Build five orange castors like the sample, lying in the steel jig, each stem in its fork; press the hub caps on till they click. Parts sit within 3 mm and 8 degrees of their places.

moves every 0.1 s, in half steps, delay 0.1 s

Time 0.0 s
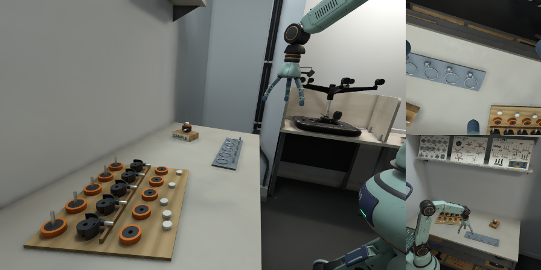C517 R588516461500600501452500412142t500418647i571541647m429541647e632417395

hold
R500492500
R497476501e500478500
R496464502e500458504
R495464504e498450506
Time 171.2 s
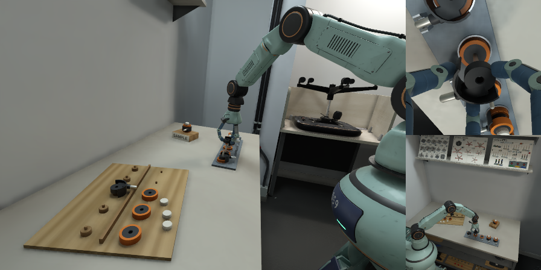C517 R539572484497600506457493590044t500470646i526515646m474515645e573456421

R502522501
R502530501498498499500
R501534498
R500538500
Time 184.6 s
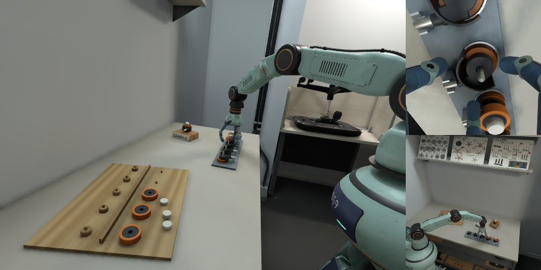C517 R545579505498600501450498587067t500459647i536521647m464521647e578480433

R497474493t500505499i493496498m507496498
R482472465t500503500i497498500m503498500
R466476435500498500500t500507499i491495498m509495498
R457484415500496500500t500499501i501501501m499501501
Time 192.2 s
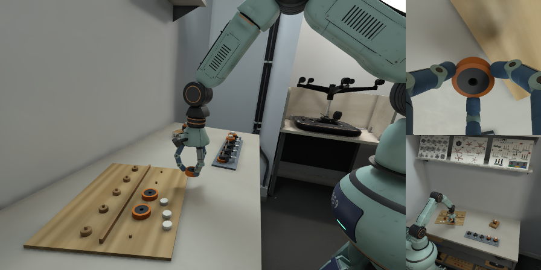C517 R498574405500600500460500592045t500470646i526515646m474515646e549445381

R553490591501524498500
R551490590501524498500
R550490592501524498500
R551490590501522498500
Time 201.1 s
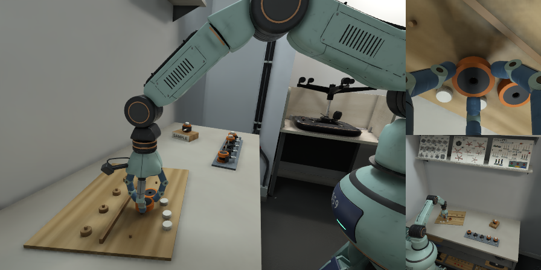C517 R469582371500600500492500600044t500470646i527515646m475515646e534462363

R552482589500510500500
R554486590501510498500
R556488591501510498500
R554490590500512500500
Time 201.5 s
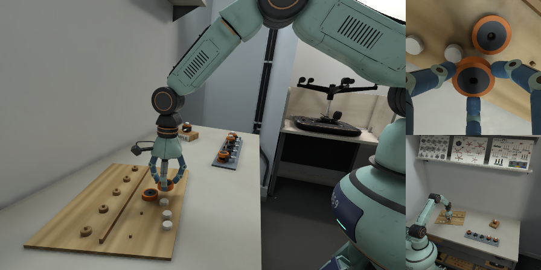C517 R479579388500600500498500600044t500470646i527515646m475515646e538456371

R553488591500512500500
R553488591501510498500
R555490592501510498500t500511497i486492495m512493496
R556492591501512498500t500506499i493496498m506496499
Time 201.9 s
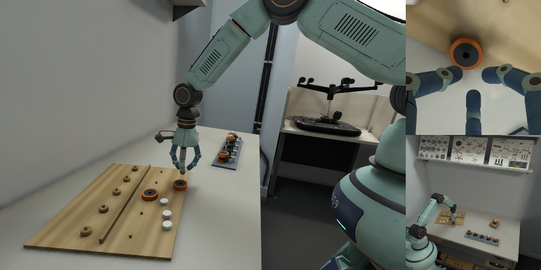C517 R491576408500600500507500600022t500479644i515509642m485509642e544451382

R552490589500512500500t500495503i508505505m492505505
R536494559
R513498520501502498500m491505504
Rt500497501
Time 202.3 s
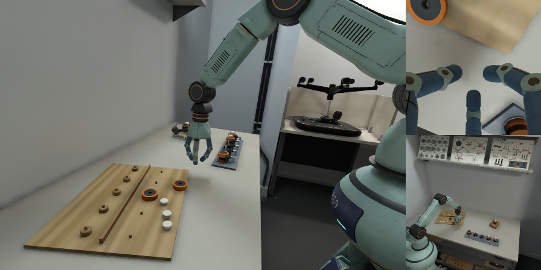C517 R500575423500600499513501599033t500475646i521512646m479512646e550449391

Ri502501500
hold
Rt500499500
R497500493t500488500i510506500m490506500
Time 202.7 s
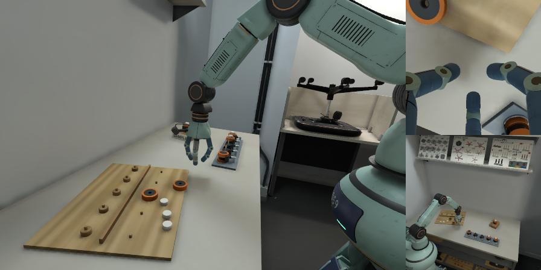C517 R500575423500600500514500599036t500474647i522513647m478513647e550449391

R489498484500498500500
R478498464500494500500
R467498441500490500500i504502500
R460496429500490500500
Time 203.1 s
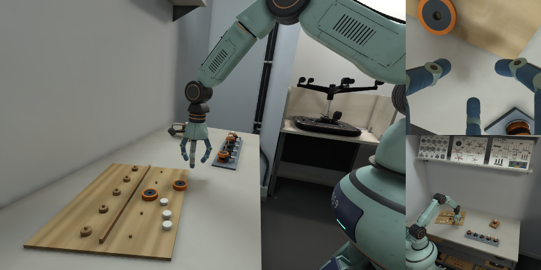C517 R496574416500600500509500600058t500462647i532519647m468518647e548449387

R459496428500490500500
R466496442500490500500
R476498460
R488500478499498502500
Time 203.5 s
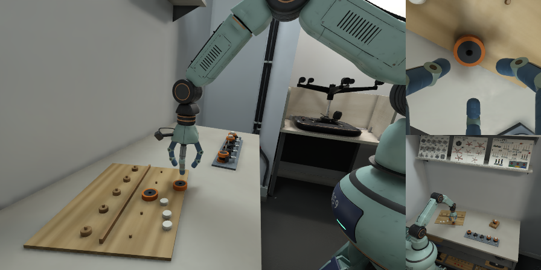C517 R489574403501600500503500600059t500462647i532519647m468519647e545449380

hold
hold
hold
R499508502
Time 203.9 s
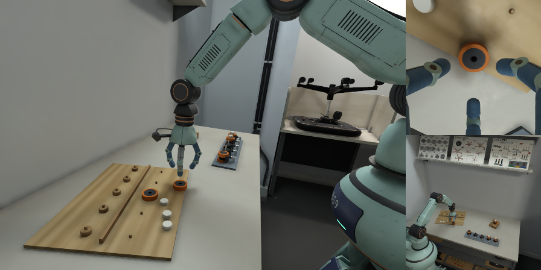C517 R488574402500600500503500600059t500462647i532519647m468519647e544449379

R498518499
R498534499
R498546499
R498548499
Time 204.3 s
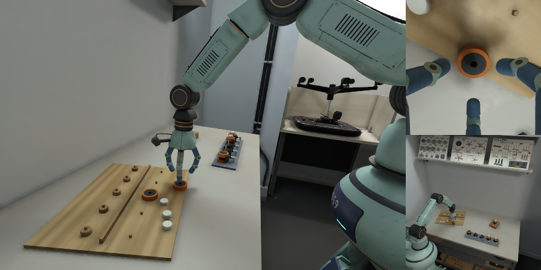C517 R488579402500600500503500600059t500462647i532519647m468519647e543452380

R497538501
R500530500
R502522501
R500512500
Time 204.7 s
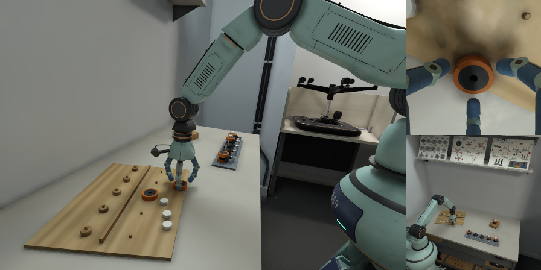C517 R487588402500600500503500600059t500462647i532519647m468519647e540459381

hold
hold
hold
Rt500512500i490494500m510494500
Rt500504499i496497499m504498499
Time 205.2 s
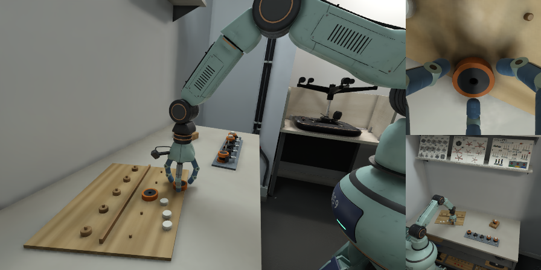C517 R487588402500600500503500600059t500463647i532519647m468518647e539459381

Rt500504500i497498500m503498500
Rt500502499i498499499m502499499
Rt500507499i492496498m508496498
Rt500511497i487493496m513493496
Rt500512496i485491494m515491494
Rm514491495
R500492500
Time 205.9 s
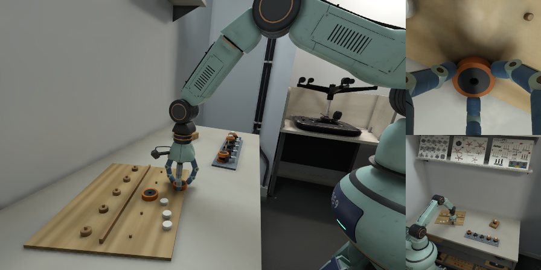C517 R487588402500600500503500600044t500471646i527515646m474515646e539459381

R500478500i486492495m514492495
R510468518
R528464549
R543468573500504500500
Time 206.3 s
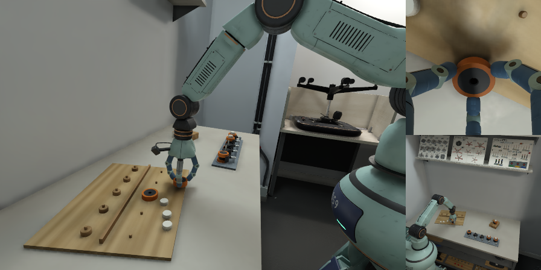C517 R489583404500600500503500600044t500471646i526515646m474515646e543455383

R551474588500508500500
R555480592500510500500
R556482594501510498500
R558484595501510498500
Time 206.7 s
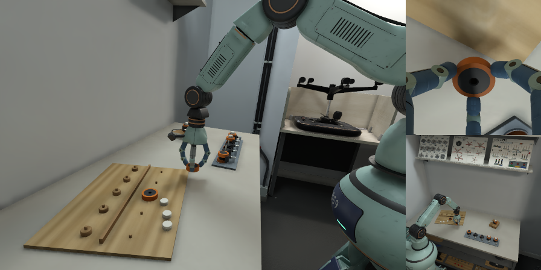C517 R500578424499600500508500600044t500471646i526515646m474515646e550451393

R557484596500512500500
R555484595500512500500
R555486592501510498500
R556486594501510498500
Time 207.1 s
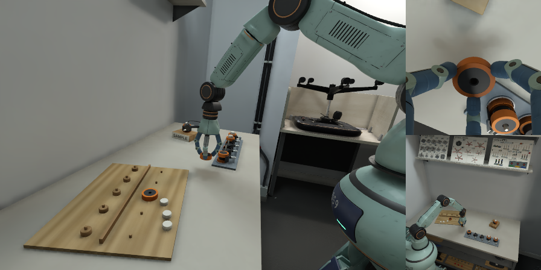C517 R513574445500600500517500599044t500471646i526515646m474515646e558450404

R555486592500510500500
R555486595500510500500
R555486595501512498500
R554488590501510498500
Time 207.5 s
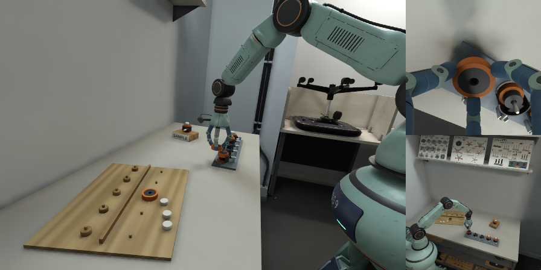C517 R524571463500600499523501597044t500471646i526515646m474515646e564452411

R552492586501508498500
R541496569
R529502547502502501500
R514504526
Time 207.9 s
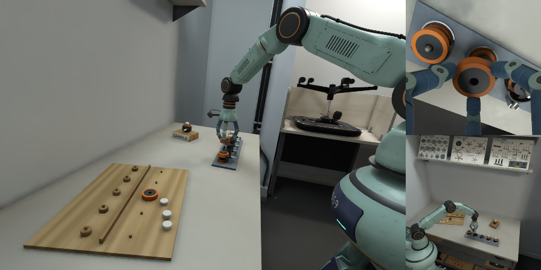C517 R535569482500600499529500596044t500471646i526515646m474515646e572459421

R503502509
hold
hold
R501510498
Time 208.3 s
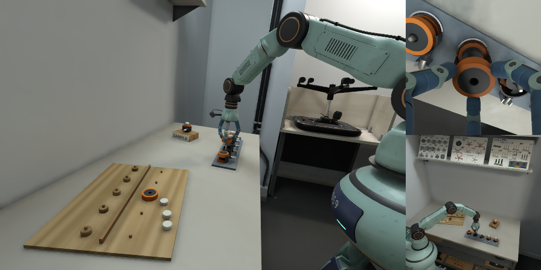C517 R537570485500600500529500596044t500471646i526515646m474515646e572459422

R501518498498500499500
R500524500
R500526500
R500526500i485493495
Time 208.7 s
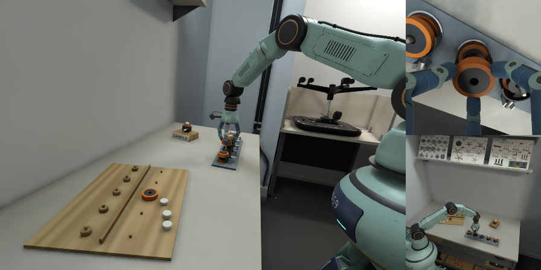C517 R537574484500600499530501596044t500471646i526515646m474515646e571463423

R500526500
R500524500
R500518500
R500510500
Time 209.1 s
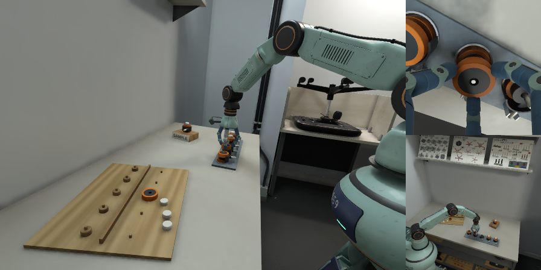C517 R537579484500600499529501596044t500471646i526515646m474515646e571466424

hold
hold
R500500500t500505499i493496498m507496498
Rt500499500i499500500m500499500
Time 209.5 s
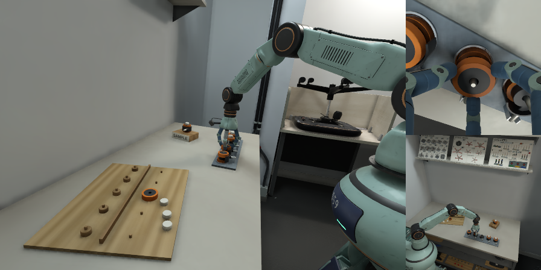C517 R537580484500600499529501596044t500471646i526515646m474515646e571466424

Rt500498500i502501500m498501500
R500498500t500496500i503502500m496502500
R500494500t500494500i505503500m495503500
R500486500
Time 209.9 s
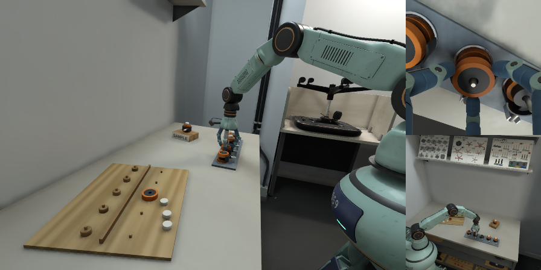C517 R537580484500600499529501596051t500467646i529517647m471517646e571466424

R500474500
R500464500
R498464496
R493470488
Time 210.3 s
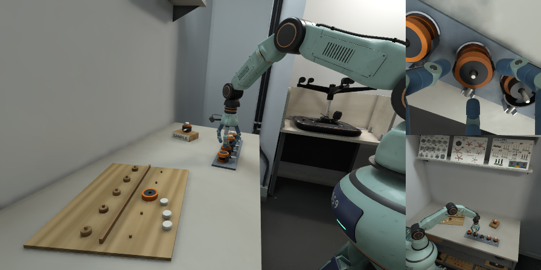C517 R537574484500600499530501596059t500463647i532519647m467518647e572461422

R473478464
R453486436500498500500
R441492419501494498500
R436498411500492500500
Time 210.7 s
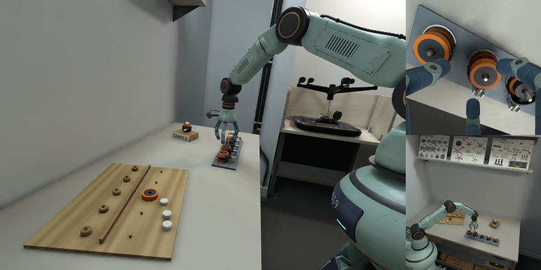C517 R529569474500600500528500596059t500463647i532519647m467518647e567455415

R436502411498494499500
R436504411498494499500
R436504411500492500500
R436504411499492502500
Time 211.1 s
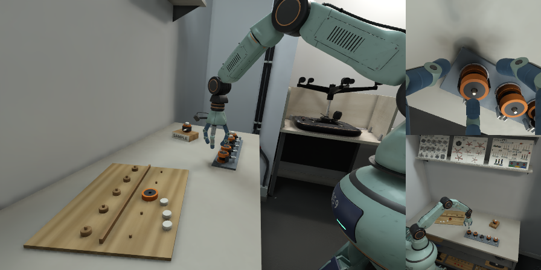C517 R517570457501600500524500597059t500463647i532519647m467518647e561452407

R436504411499494502500
R438506412500494500500
R436504411500492500500
R434504410499492502500
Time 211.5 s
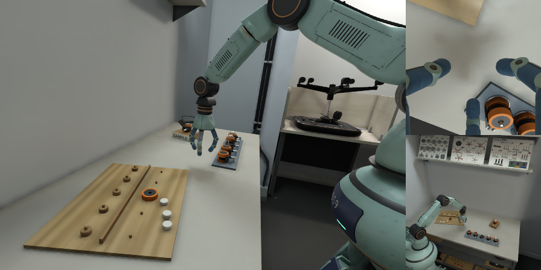C517 R501571435501600500518500598059t500463647i532519647m467518647e551451394

R436504411499494502500
R434506410499494502500
R434506410500492500500
R436506411500492500500
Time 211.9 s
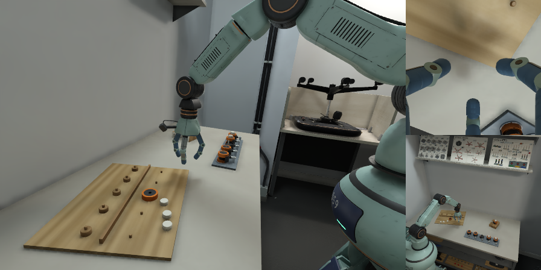C517 R487572415500600500513500599059t500463647i532519647m467518647e544453384

R438504412499494502500
R436504411499494502500
R438504415500494500500
R445504426499494502500
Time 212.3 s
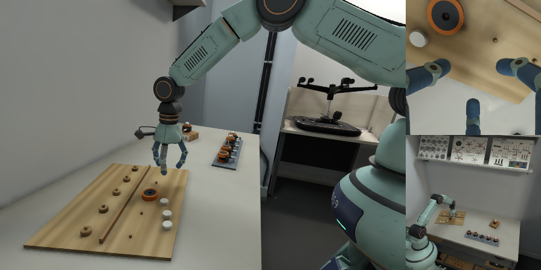C517 R472573395500600501507499600059t500463647i532519647m467518647e537459374

R461504446499494502500
R477502466
R488500485
hold
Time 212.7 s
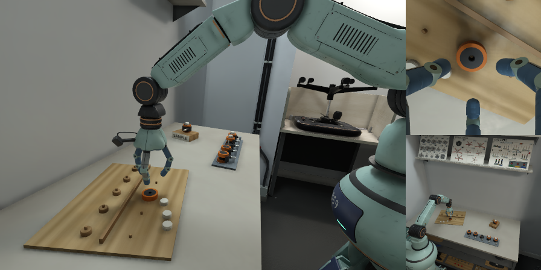C517 R465574385500600500504500600059t500463647i532519647m467518647e535462369

hold
hold
R502508501
R502520501
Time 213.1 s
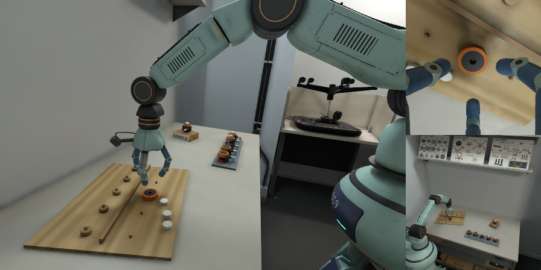C517 R465574385500600500504500600059t500463647i532519647m467518647e535463369

R502536501
R502546501
R502546501
R502540501
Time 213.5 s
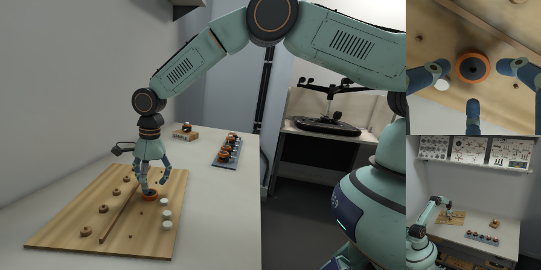C517 R465583385500600500504500600059t500463647i532519647m467518647e533468370

R502530501
R500522500
hold
hold
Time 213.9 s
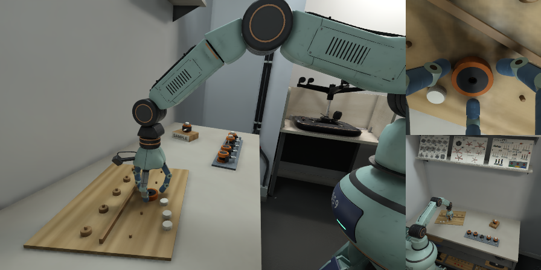C517 R465588385500600500504500600059t500463647i532519647m467518647e532472370

R501500498
hold
R500500500
hold
Rt500511500i490494500m510495500
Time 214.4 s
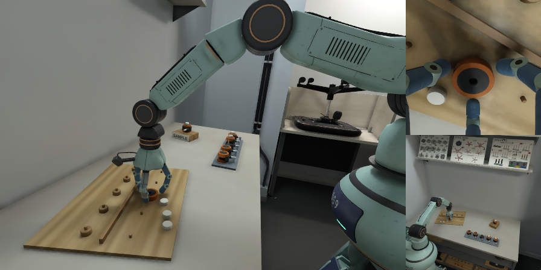C517 R465588385500600500504500600059t500463647i532519647m467518647e532472370

Rt500503499i496497499m504498499
Rt500503500i497498500m503499500
Rt500501500i498499500m502499500
Rt500507499i492496498m507496498
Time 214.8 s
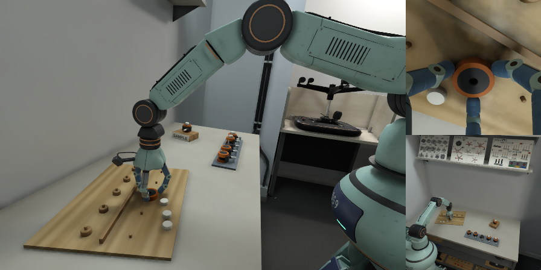C517 R465588385500600500504500600049t500468646i528516647m472516647e532472370

Rt500511497i487493496m513493496
Rt500512496i485492494m514492494
Rm514492495
R500492500i487492495
R500480500
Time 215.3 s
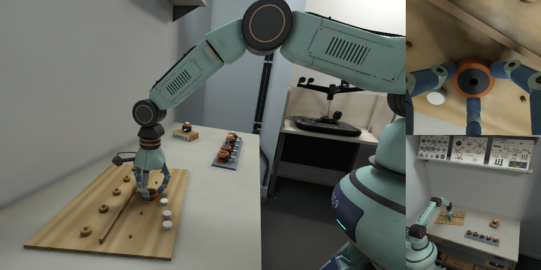C517 R465588385500600500504500600044t500470646i526515646m474516646e532471370

R511470516
R530466546500502500500
R544470572500504500500
R553478584498508499500
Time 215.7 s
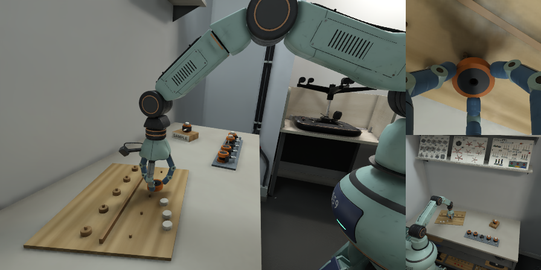C517 R471581394499600500506500600044t500470646i526515646m474516646e536463375

R558484590498510499500
R558488590501510498500
R558488590501512498500
R559490593500512500500
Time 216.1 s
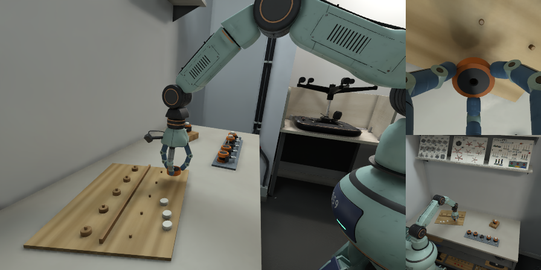C517 R484578414500600500514500599044t500470646i526515646m474516646e542458386

R556490594500512500500
R557490589501510498500
R560490591501510498500
R557490592500512500500
